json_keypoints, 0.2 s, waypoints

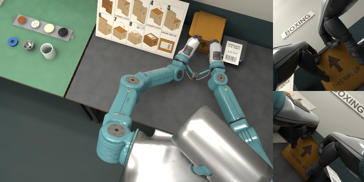R 661 2 920, 68 15 -72, 70 16 70, 34, tips 15 -17 121, 19 30 88, 5 34 85. L 677 70 931, 86 -18 -47, -46 10 -88, 18, tips 11 8 124, 20 -29 88, 11 -20 77. Base. Camera -48 136 2102, 30 10 -95, 32 -95 0
{"right": {"points": [578.8, -16.0, 1005.8, 641.8, -2.1, 901.1, 679.4, 6.7, 938.8], "thumb": [15.2, -16.9, 121.2], "index": [19.3, 30.5, 87.7], "middle": [5.1, 33.6, 85.2]}, "left": {"points": [573.6, 91.0, 986.9, 668.7, 71.3, 913.9, 686.0, 67.7, 947.2], "thumb": [11.2, 8.1, 123.8], "index": [20.4, -28.7, 88.2], "middle": [11.3, -20.5, 76.7]}, "base": [0.0, 0.0, 0.000]}

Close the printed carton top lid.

{"right": {"points": [579.7, -17.7, 1004.1, 641.9, -4.4, 898.7, 680.7, 4.5, 937.2], "thumb": [16.0, -16.8, 121.3], "index": [19.2, 30.4, 87.6], "middle": [4.2, 36.8, 93.2]}, "left": {"points": [584.2, 92.7, 979.0, 678.0, 72.8, 904.5, 695.7, 69.1, 937.1], "thumb": [11.2, 7.1, 124.1], "index": [20.4, -29.1, 89.2], "middle": [11.2, -21.0, 78.2]}, "base": [0.1, 0.0, 0.000]}
